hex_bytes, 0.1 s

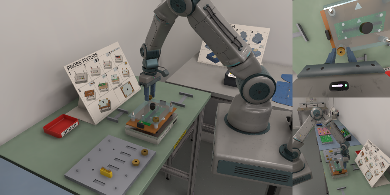R 17 613 1118, 0 100 0, -59 0 -81, 34. Base. Camera 725, 0 48 88, 100 0 0

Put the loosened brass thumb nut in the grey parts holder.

7FF7FE7F77EE7ED838C97800800800
